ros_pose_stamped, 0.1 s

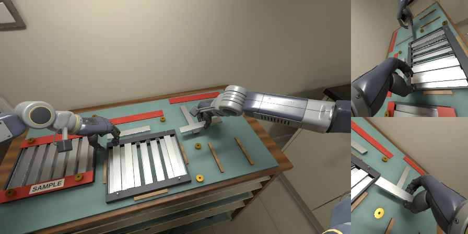R 564 -156 940, 0 -1 -100, 98 21 0, 22, tips 15 28 124, 24 64 125, 7 65 125, -10 43 56, -22 42 51. L 472 201 958, 0 -1 -100, -53 85 0, 29, tips 15 -25 125, 24 -69 126, 6 -68 126, -10 -40 65, -21 -39 60. Base. Camera 114 -6 1456, 69 -5 -72, -8 -100 0
right_pose: {position: {x: 0.5639, y: -0.1565, z: 0.9404}, orientation: {x: 0.629, y: 0.777, z: -0.002, w: 0.003}}
right_gripper: {position: 0.0216}
right_thumb: {thumb_x: 0.0152, thumb_y: 0.0279, thumb_z: 0.1243}
right_index: {index_x: 0.0238, index_y: 0.0641, index_z: 0.1254}
right_middle: {middle_x: 0.0065, middle_y: 0.0648, middle_z: 0.1246}
right_ring: {ring_x: -0.0097, ring_y: 0.0433, ring_z: 0.0556}
right_little: {little_x: -0.0220, little_y: 0.0415, little_z: 0.0506}
left_pose: {position: {x: 0.4724, y: 0.2015, z: 0.9579}, orientation: {x: 0.277, y: -0.961, z: 0.003, w: 0.002}}
left_gripper: {position: 0.0289}
left_thumb: {thumb_x: 0.0149, thumb_y: -0.0246, thumb_z: 0.1250}
left_index: {index_x: 0.0237, index_y: -0.0685, index_z: 0.1257}
left_middle: {middle_x: 0.0063, middle_y: -0.0684, middle_z: 0.1258}
left_ring: {ring_x: -0.0098, ring_y: -0.0397, ring_z: 0.0654}
left_little: {little_x: -0.0212, little_y: -0.0388, little_z: 0.0596}
base: {forward: 0.0000, left: 0.0000, turn_left: 0.000}

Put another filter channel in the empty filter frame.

right_pose: {position: {x: 0.5436, y: -0.1205, z: 0.9415}, orientation: {x: 0.501, y: 0.865, z: -0.001, w: 0.003}}
right_gripper: {position: 0.0069}
right_thumb: {thumb_x: 0.0160, thumb_y: 0.0393, thumb_z: 0.1215}
right_index: {index_x: 0.0228, index_y: 0.0574, index_z: 0.1235}
right_middle: {middle_x: 0.0063, middle_y: 0.0602, middle_z: 0.1229}
right_ring: {ring_x: -0.0098, ring_y: 0.0427, ring_z: 0.0558}
right_little: {little_x: -0.0217, little_y: 0.0415, little_z: 0.0506}
left_pose: {position: {x: 0.4725, y: 0.2013, z: 0.9587}, orientation: {x: 0.277, y: -0.961, z: 0.003, w: 0.002}}
left_gripper: {position: 0.0288}
left_thumb: {thumb_x: 0.0150, thumb_y: -0.0239, thumb_z: 0.1250}
left_index: {index_x: 0.0237, index_y: -0.0679, index_z: 0.1257}
left_middle: {middle_x: 0.0063, middle_y: -0.0680, middle_z: 0.1258}
left_ring: {ring_x: -0.0099, ring_y: -0.0396, ring_z: 0.0652}
left_little: {little_x: -0.0209, little_y: -0.0389, little_z: 0.0592}
base: {forward: 0.0001, left: -0.0001, turn_left: 0.000}
